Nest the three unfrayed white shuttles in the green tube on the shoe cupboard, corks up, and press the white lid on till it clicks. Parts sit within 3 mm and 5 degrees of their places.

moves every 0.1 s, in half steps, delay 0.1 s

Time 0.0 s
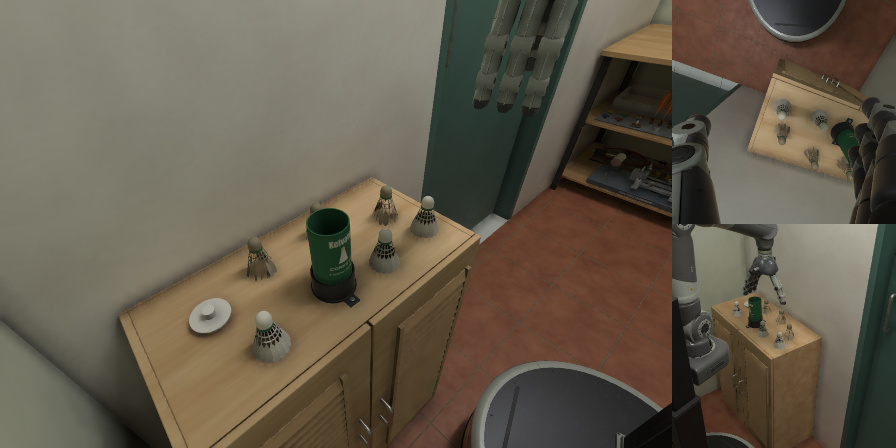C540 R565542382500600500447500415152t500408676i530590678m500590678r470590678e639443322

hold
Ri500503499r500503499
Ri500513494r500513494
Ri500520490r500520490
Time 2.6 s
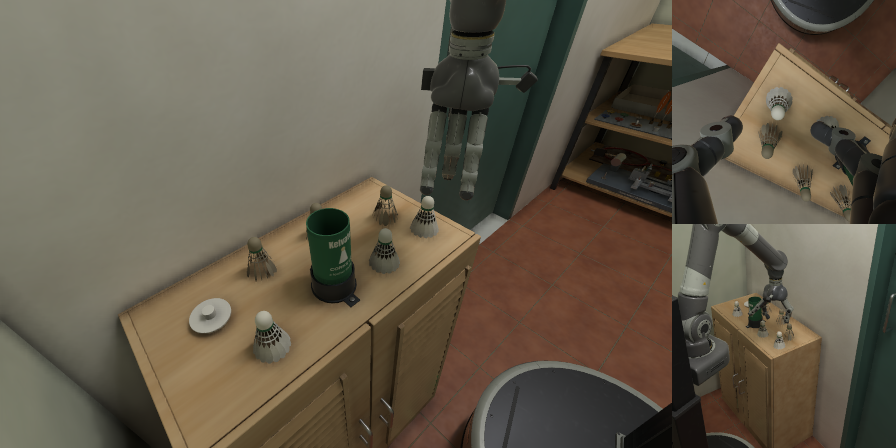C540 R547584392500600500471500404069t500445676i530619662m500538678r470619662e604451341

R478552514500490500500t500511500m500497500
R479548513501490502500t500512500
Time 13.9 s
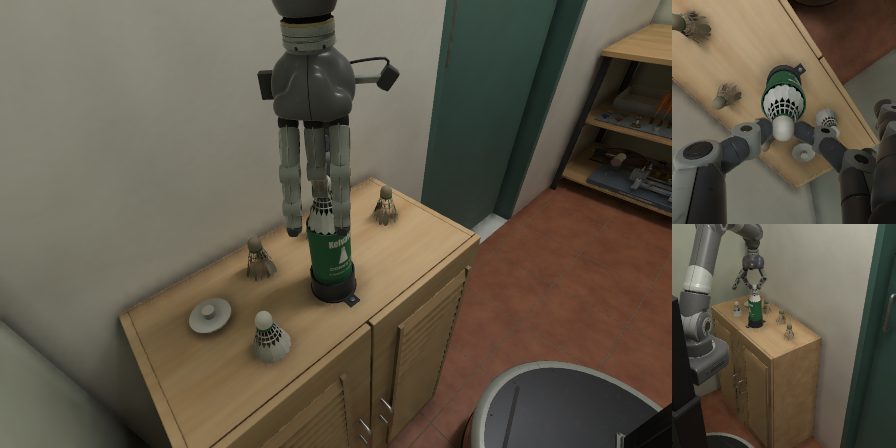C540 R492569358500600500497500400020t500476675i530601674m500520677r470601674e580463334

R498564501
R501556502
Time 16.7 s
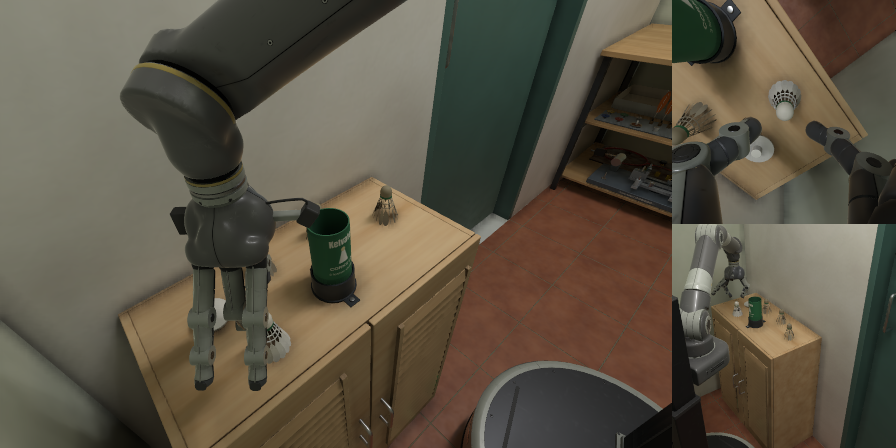C540 R467595327501600500496500400047t500463675i530625657m500534678r470625657e556485323

hold
hold
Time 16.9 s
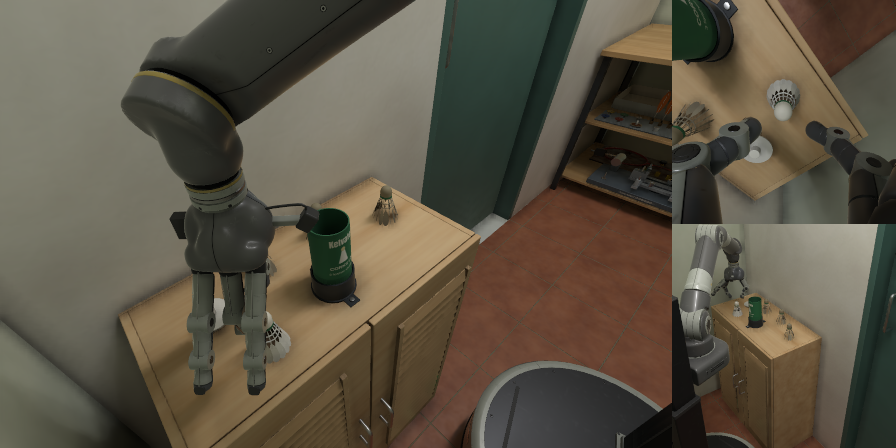C540 R467595327500600500497500400047t500463675i530625657m500534678r470625657e557485323

R500526500t500503501m500495500
R500552500t500511501m500487500
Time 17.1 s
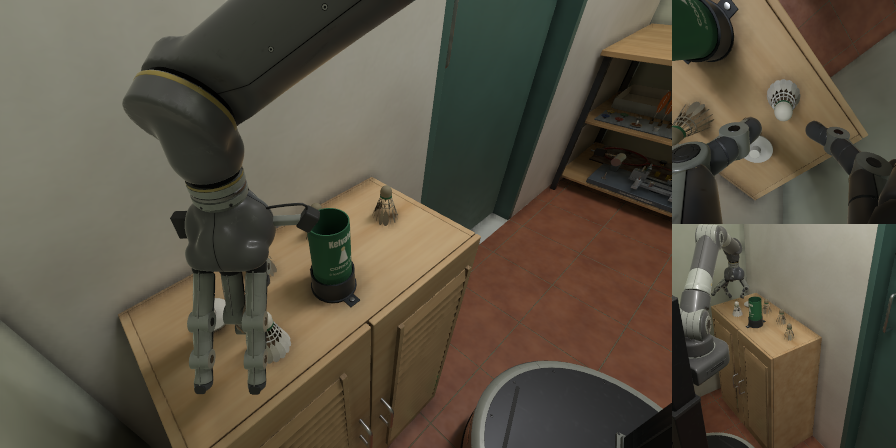C540 R467596327500600500497500400047t500463675i530625657m500534678r470625657e556486323

R500554500
R500536500t500512500m500494500
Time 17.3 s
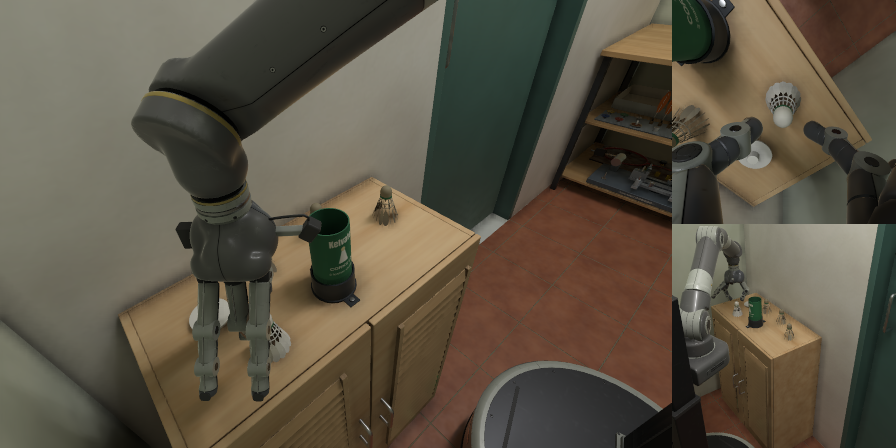C540 R467603327500600500497500400035t500468676i530625657m500527679r470625657e554489324

R500520500t500506500m500495500
R500510500t500502499m500497499
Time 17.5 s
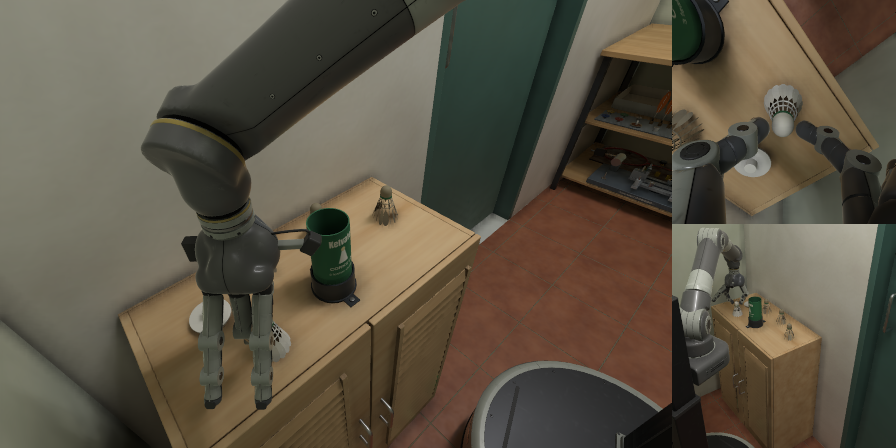C540 R467606327500600500497500400025t500475676i530625657m500523679r470625657e553490324

Rt500503498i500498502m500491497r500498502
Rt500507497i500493506m500487495r500493506
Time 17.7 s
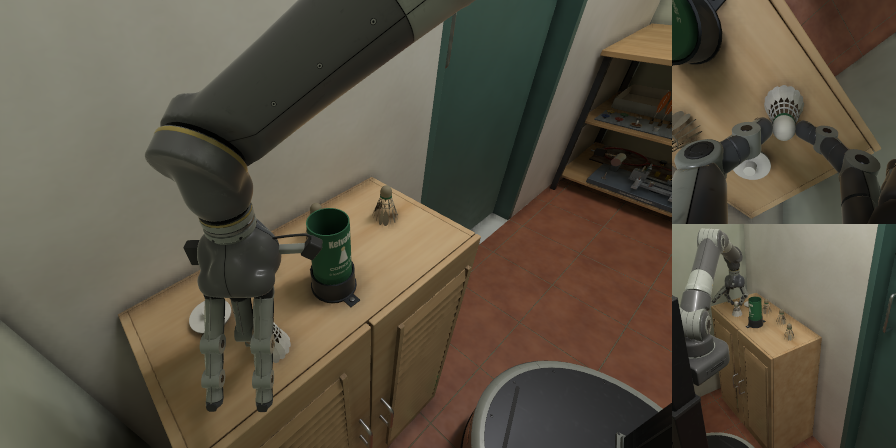C540 R467607327500600500496500400023t500476676i530625657m500522679r470625657e553490324

Rt500510497i500493506m500485495r500493506
Ri500492506r500492506
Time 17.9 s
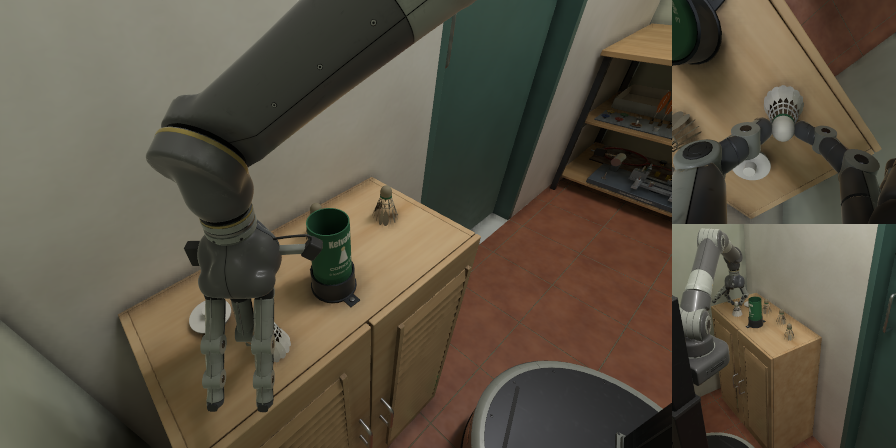C540 R467607327500600500497500400020t500476675i530621660m500520677r470621660e553490324

R500496500i500492506r500492506
R501480502i500492506r500492506
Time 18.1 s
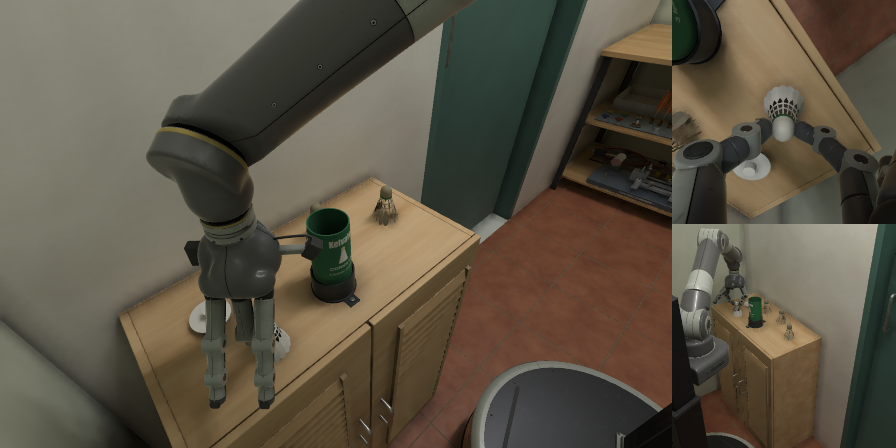C540 R467607327500600500497500400020t500477675i530617663m500520678r470617663e553490324

R503462503i500492505r500492505
R505438506i500492505r500492505
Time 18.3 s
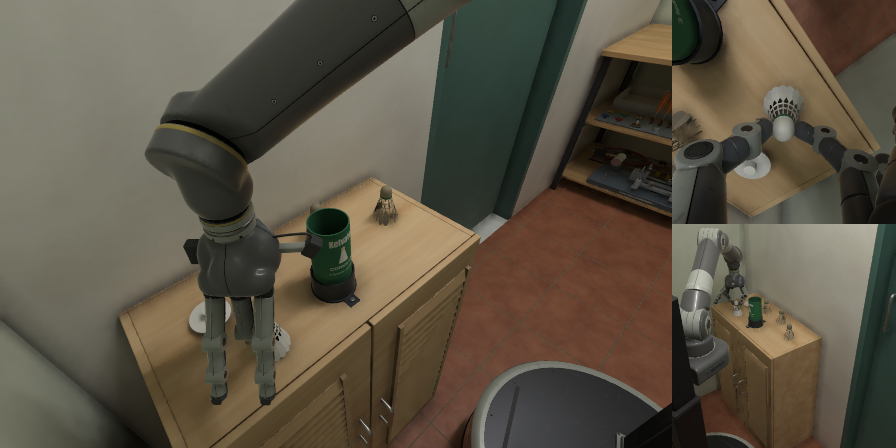C540 R467604327500600500497500400020t500477675i530612667m500520678r470612667e555488324

R508422509i500492505r500492505
R513414515i500492505r500492505
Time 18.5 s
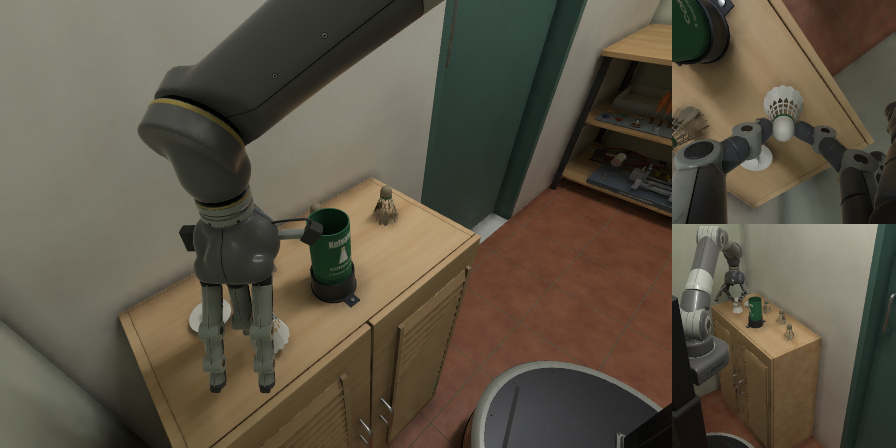C540 R467599328500600500497500400020t500477675i530608669m500520678r470608669e556486324

R520412523i500492505r500492505e534456500
R526412530
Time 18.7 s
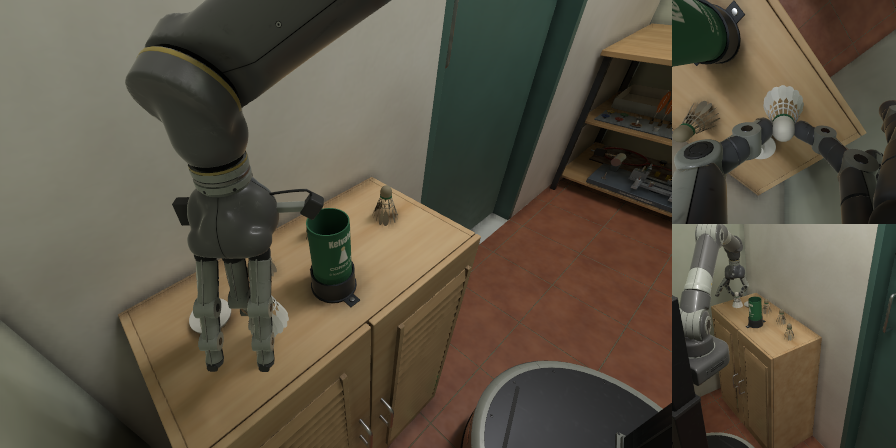C540 R468589329499600500497500400020t500477675i530603672m500520678r470603672e560481325

R531416536
R536424545
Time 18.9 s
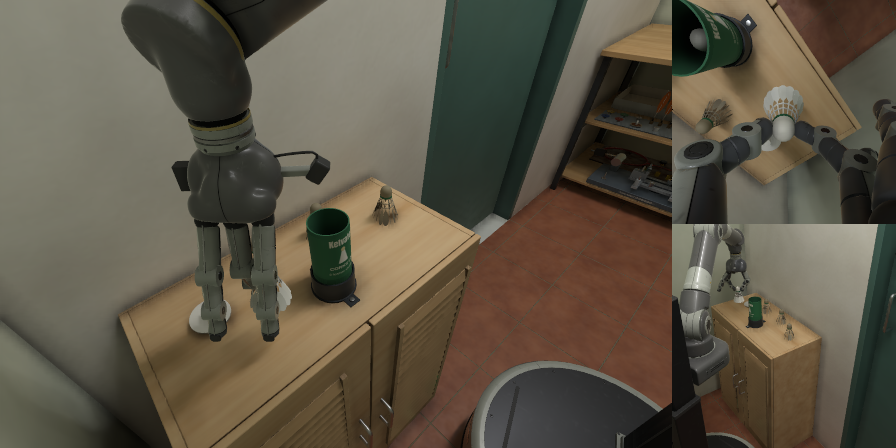C540 R472577333499600500497500400020t500477675i530599675m500520678r470599675e567473326

R542430551
R548442559
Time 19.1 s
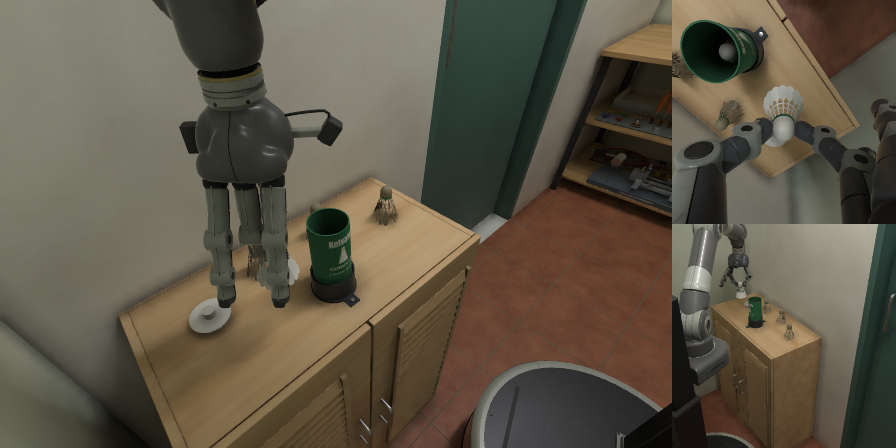C540 R476569338499600500497500400020t500477675i530598675m500520678r470598675e572468328

R553458565
R553480565
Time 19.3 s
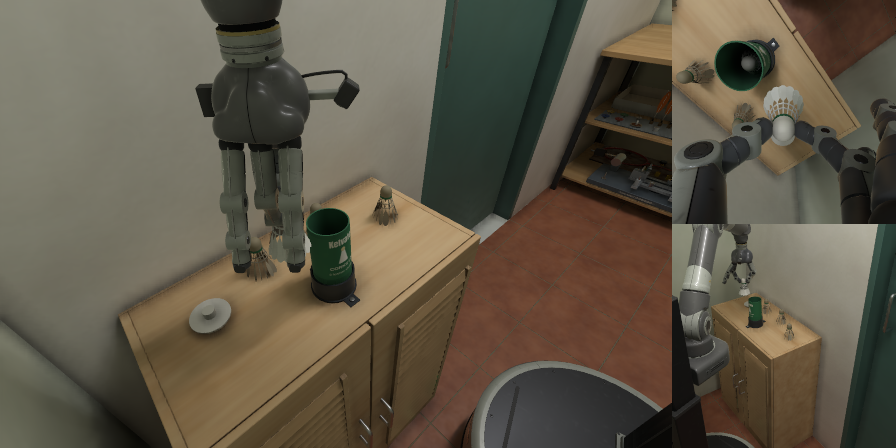C540 R480564343499600500497500400020t500477675i530598675m500520678r470598675e575466329

R549500560
R536514545
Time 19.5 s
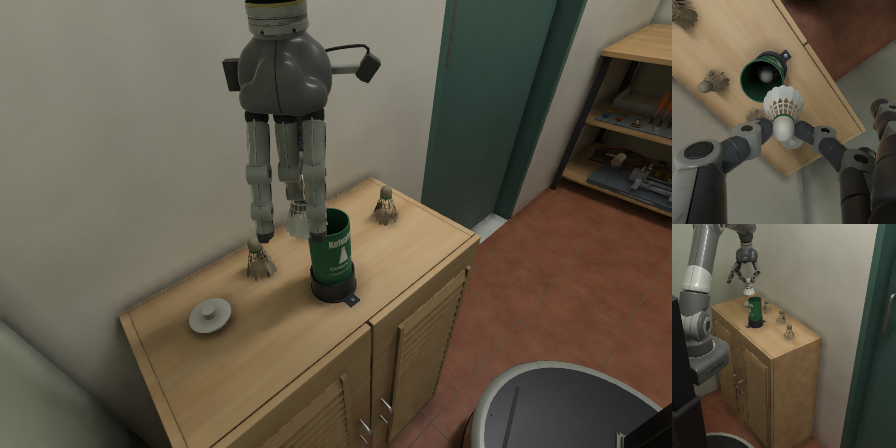C540 R488561352499600500497500400020t500477675i530598676m500520678r470598675e581461332

R523518530
R512514514
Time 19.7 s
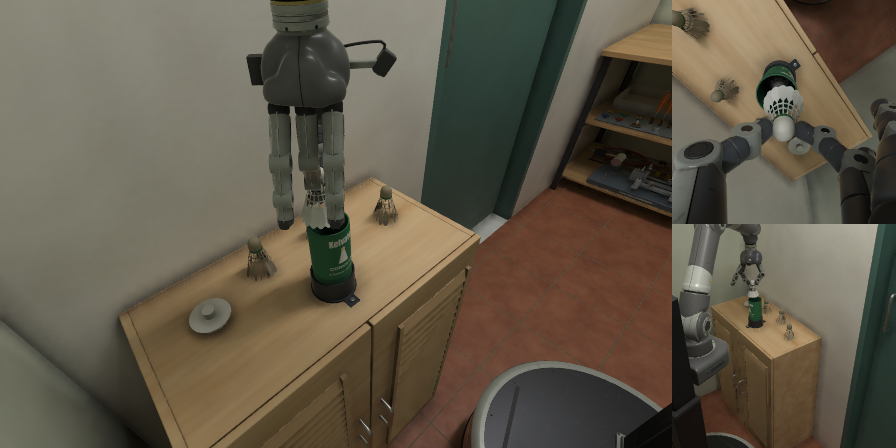C540 R491563357500600500497500400020t500477675i530598676m500520678r470598675e582461334

hold
hold
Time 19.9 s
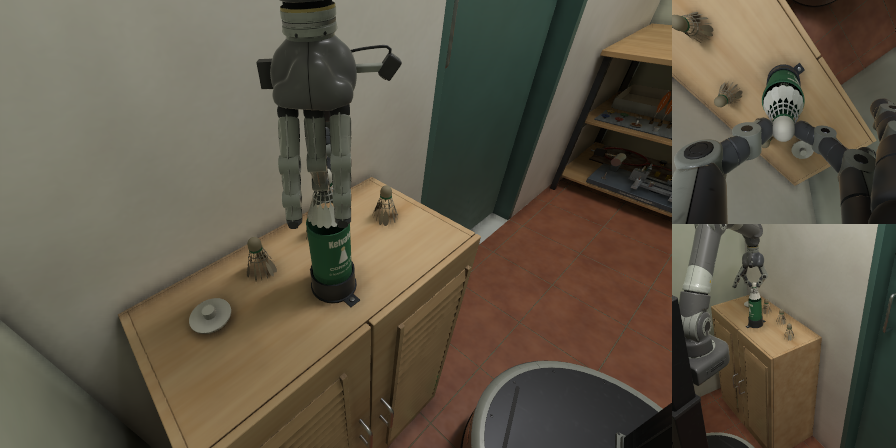C540 R492564358500600500497500400020t500477675i530598676m500520678r470598676e582461334

hold
R500510500
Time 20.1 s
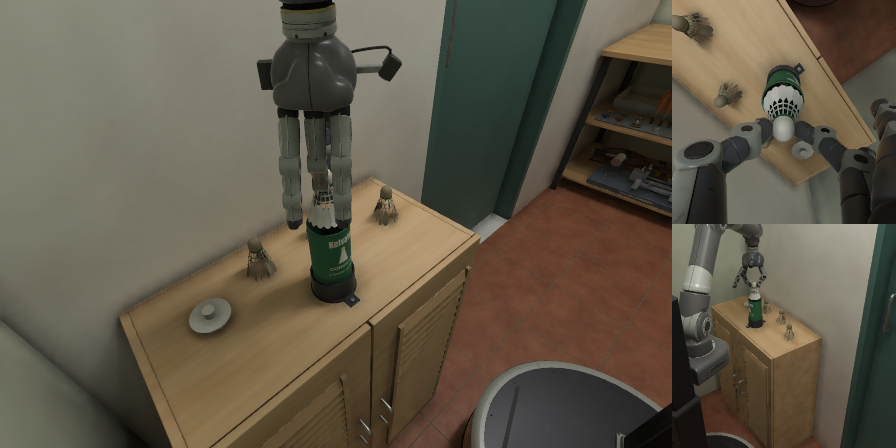C540 R492564358500600500497500400020t500477675i530598676m500520678r470598676e582461334

R498520501
R498532501
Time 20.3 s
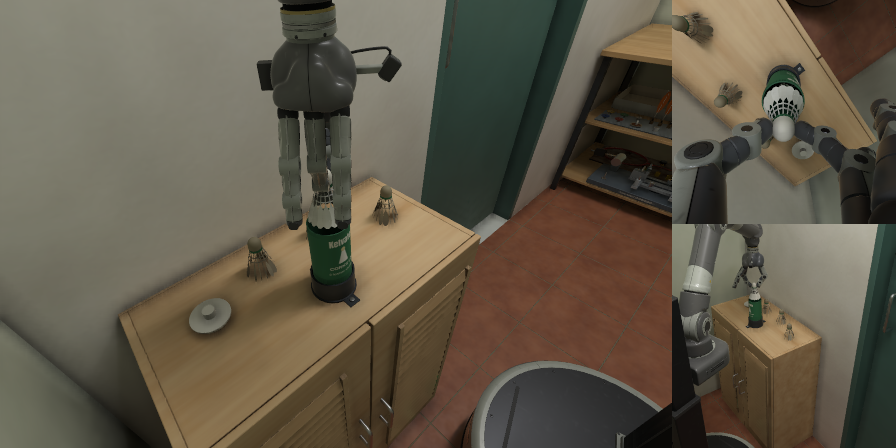C540 R492565358500600500497500400020t500477675i530598676m500520678r470598676e582461334

R500542500
R501554502
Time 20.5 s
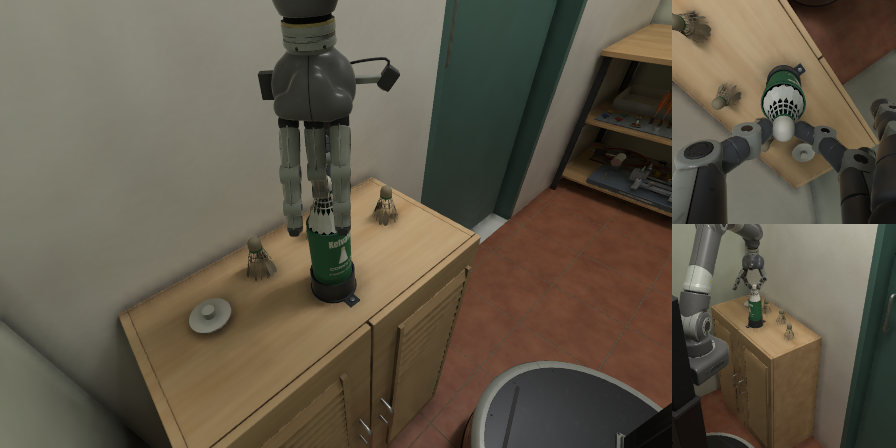C540 R492570358500600500497500400020t500477675i530598676m500520678r470598676e580462334

R501562502
R500558500
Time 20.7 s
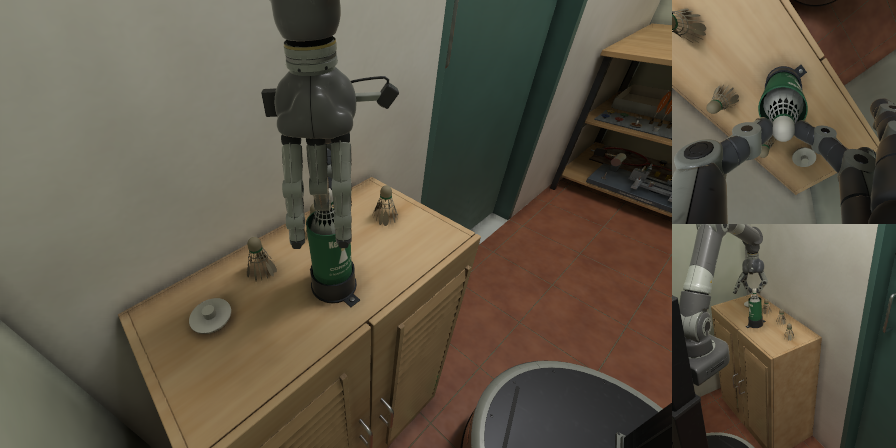C540 R492576358500600500497500400020t500477675i530598676m500520678r470598676e577464335

R500540500e486512496
R502520499e492504494
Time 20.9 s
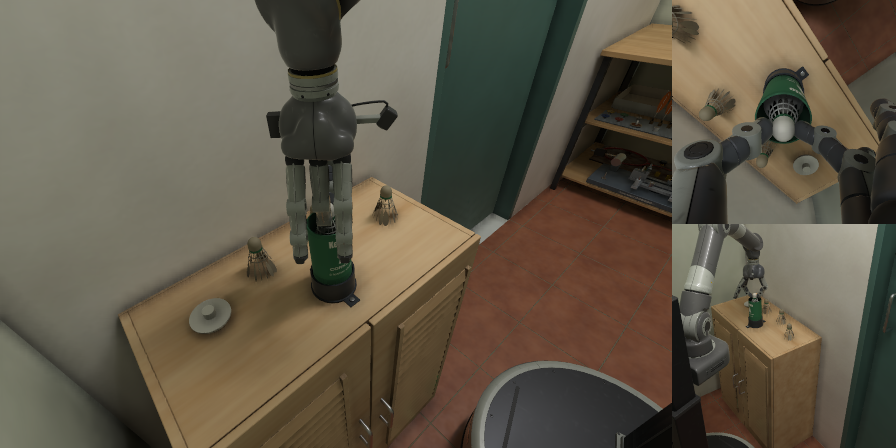C540 R492582358500600500497500400020t500477675i530598676m500520678r470598676e575466335

hold
R500498500
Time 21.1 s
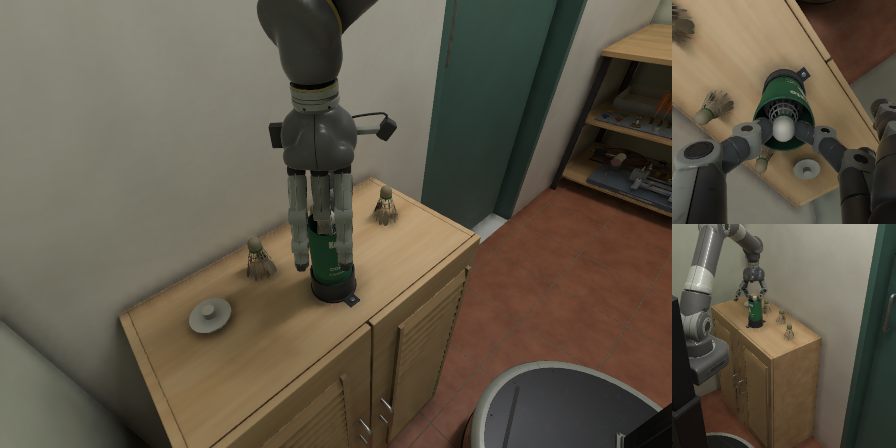C540 R492584358500600500497500400020t500477675i530598676m500520678r470598676e575466335

hold
Rt500507498m500489497
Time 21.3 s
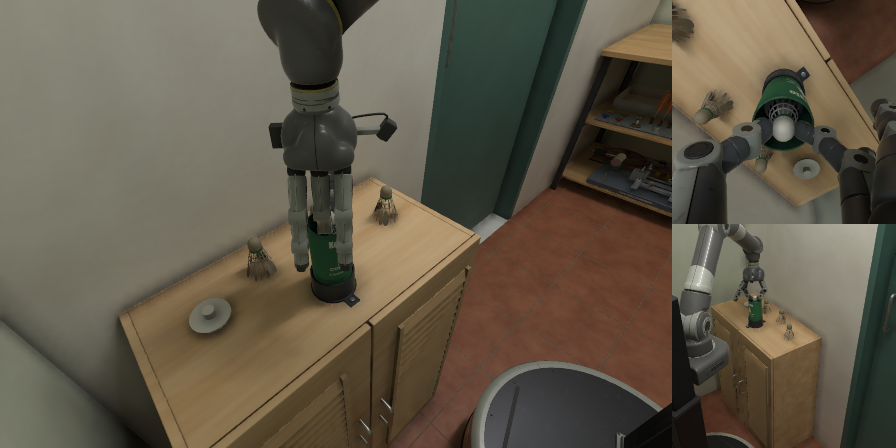C540 R492584358500600500497500400020t500477675i530598676m500520678r470598676e575466335

R500502500t500502499m500496499
Rt500499500m500501500
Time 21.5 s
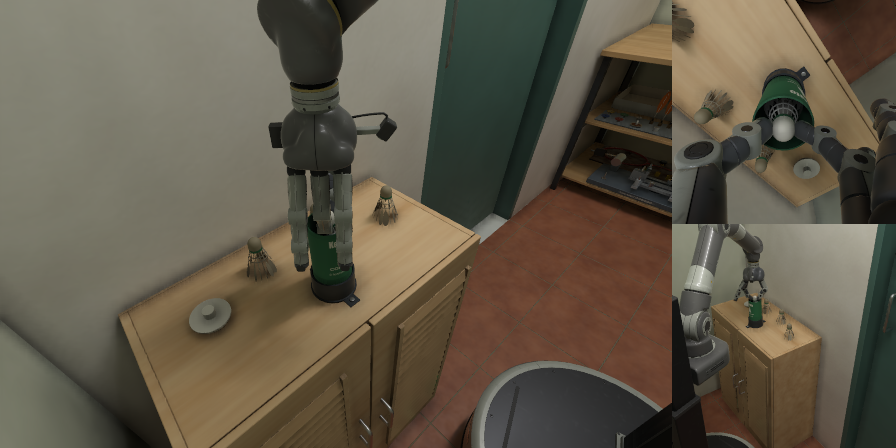C540 R492584358500600500497500400020t500477675i530598676m500520678r470598676e575466335

R500502500t500498500m500502500
Rt500497500m500503500
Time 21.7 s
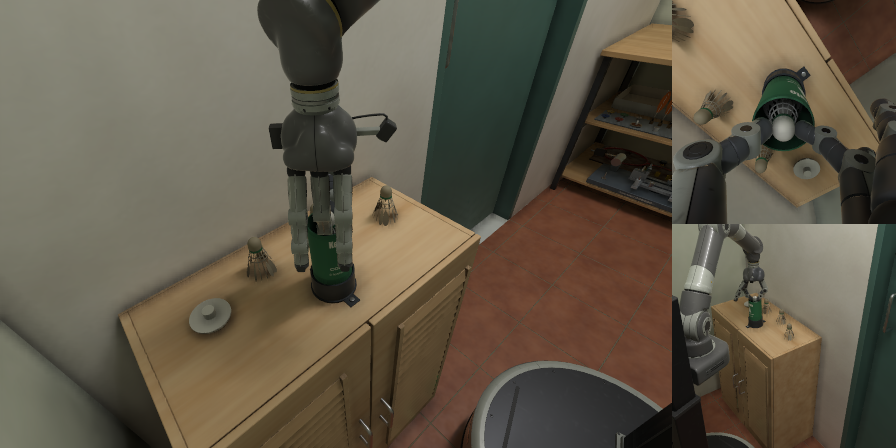C540 R492584358500600500497500400024t500475675i530598676m500522678r470598676e575466335

R500494500t500495500m500504500
R497488500t500488500i500513492m500511499r500513492
R482478494501500504500i500520487r500516490
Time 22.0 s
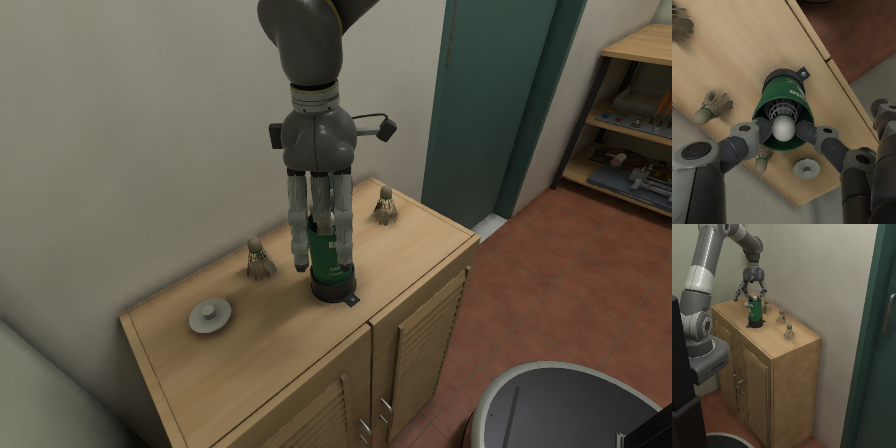C540 R492583358500600500497500400028t500473675i530598675m500524678r470598675e575466335

R463474487501500507500t500493500i500520487m500507500r500516490
R436488478499500511500t500498500i500515489r500515489
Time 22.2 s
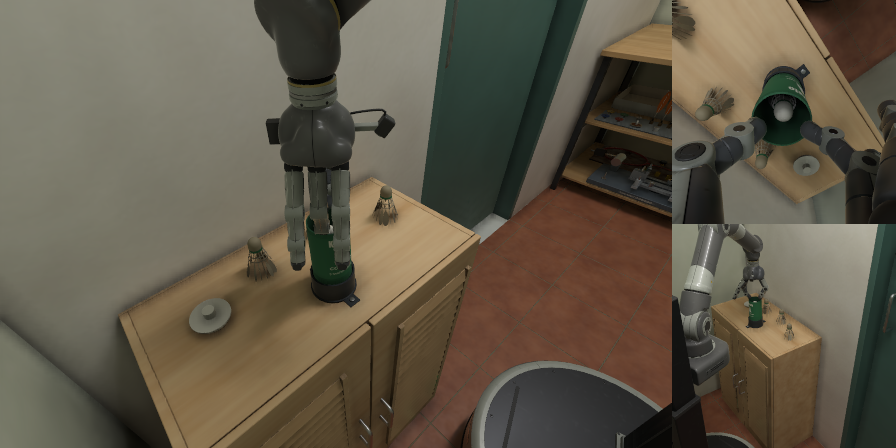C540 R490581358499600500497500400040t500467676i530608670m500530678r470607670e575465334

R414510474500500516500i500509493r500512491
R406528473500500516500t500501500
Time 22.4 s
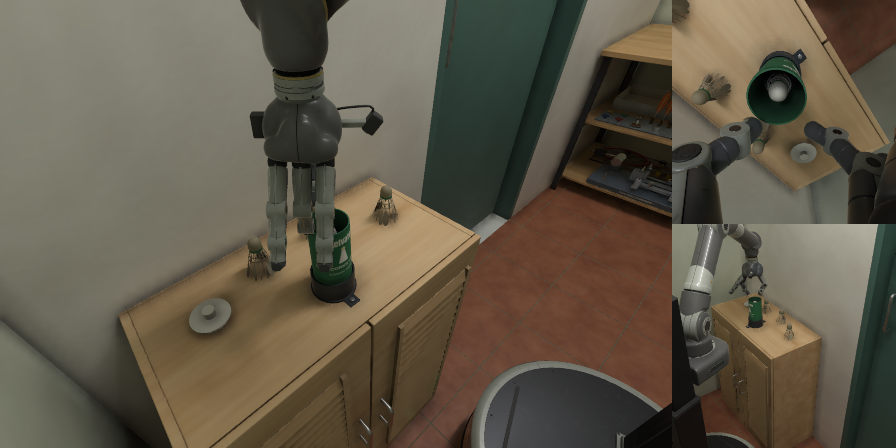C540 R481580354493600500497500400045t500464676i530621660m500533678r470618663e571469334

R406536470500500516500i500503497r500504496
R411544471502500517500r500502498
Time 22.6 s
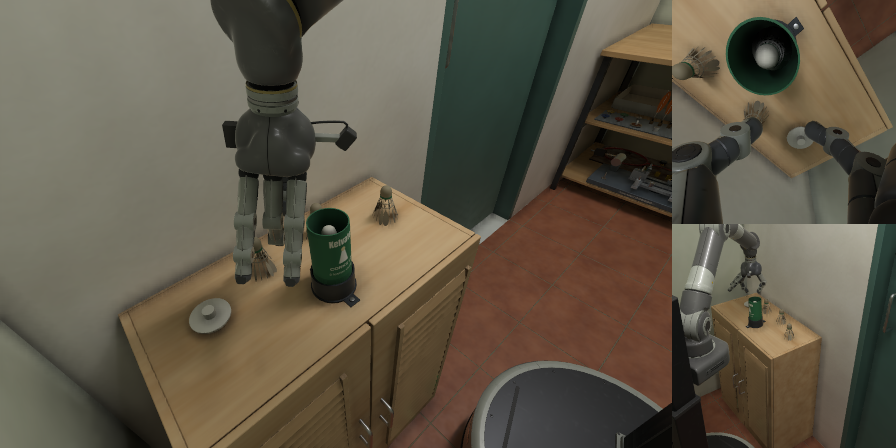C540 R470583351488599500496500400045t500465676i530623658m500533678r470623658e565475333

R413552472503500519500
R417558474500500518500
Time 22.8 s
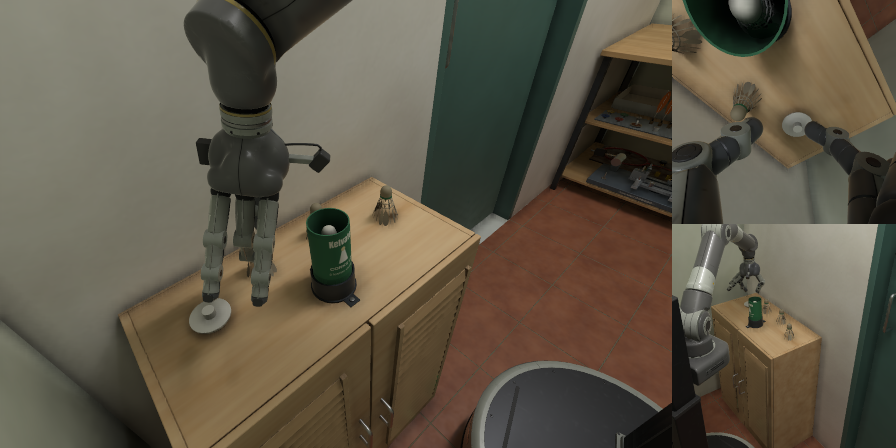C540 R460588348482598501496500400045t500465676i530624657m500533678r470624657e560481332

R422562474500500518500
R432564479500500518500
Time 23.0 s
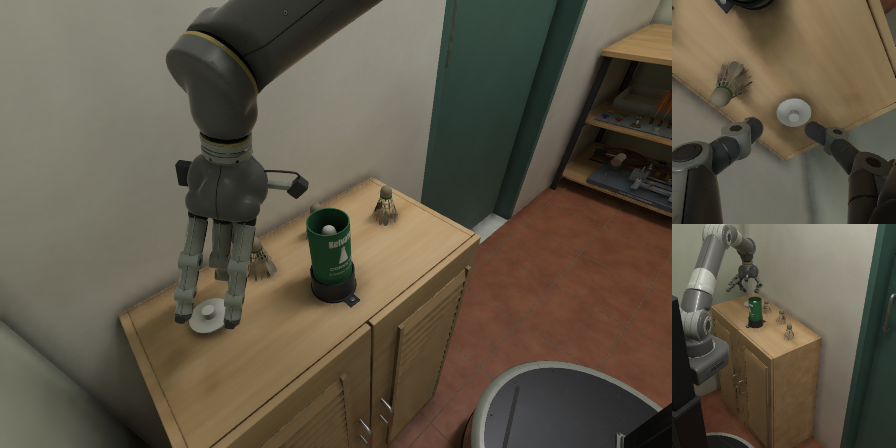C540 R451595345477597501496500400045t500465676i530624657m500533678r470625657e555488332

R442564482502498517500
R457552487500498513500
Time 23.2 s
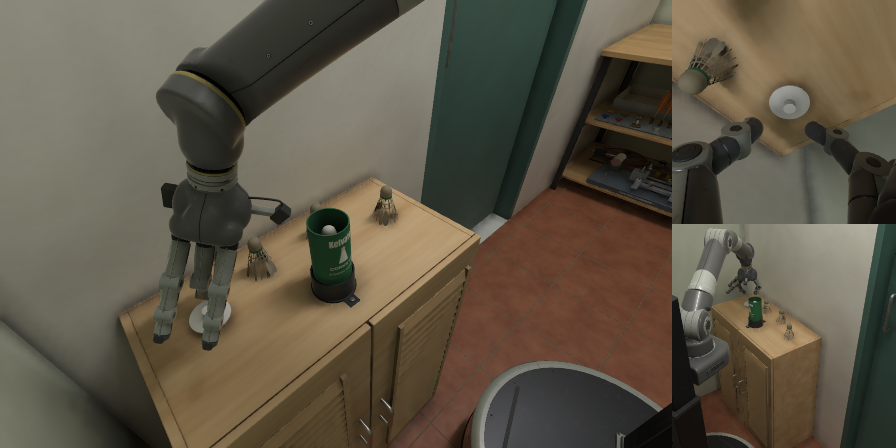C540 R444602343471596501496500400044t500465676i530624657m500533678r470625657e551494331

R471538491501500510500
R486520496
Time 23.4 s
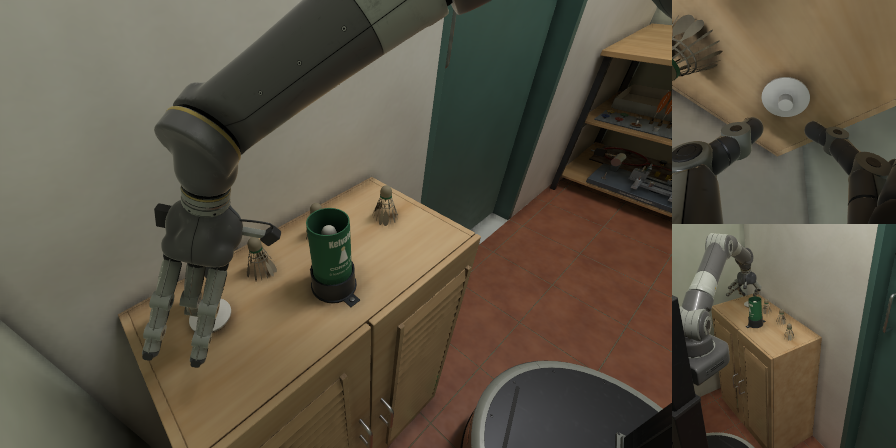C540 R439608342468595501496500400044t500465676i530624657m500533678r470625657e549498331

hold
hold
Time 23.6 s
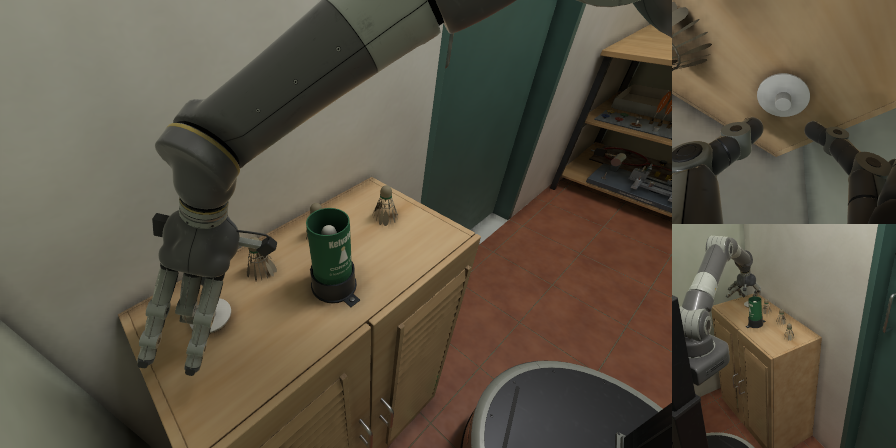C540 R438609341466594502496500400044t500465676i530624657m500533678r470625657e549499331

hold
hold
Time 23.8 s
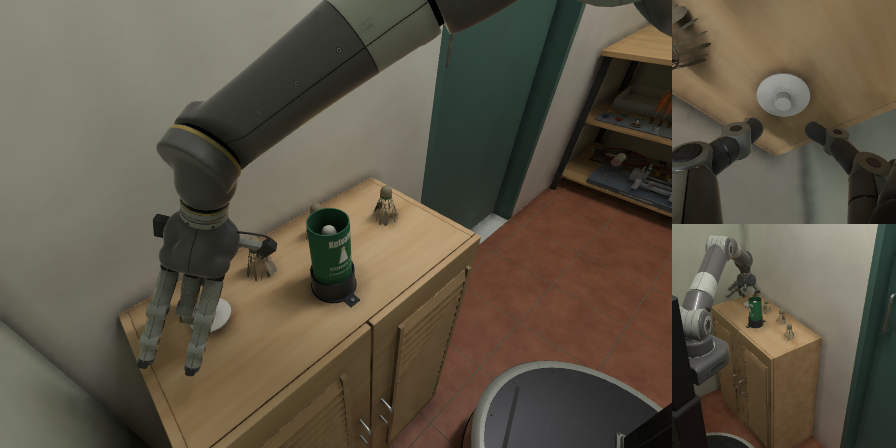C540 R438609341466594502496500400044t500465676i530624657m500533678r470625657e549498331

R501524502t500504500m500496500
R501546502t500511500m500488500
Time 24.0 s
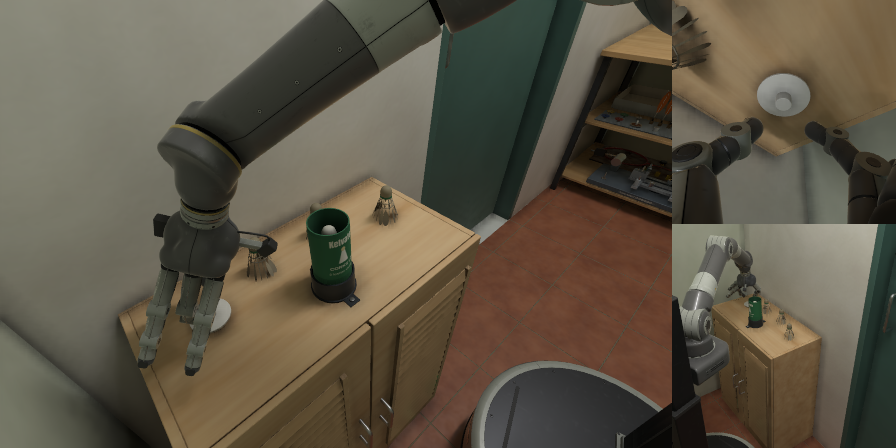C540 R438609341466594502496500400044t500465676i530624657m500533678r470625657e549500331

R501548502t500511500m500488500
R500534500t500511500m500488500
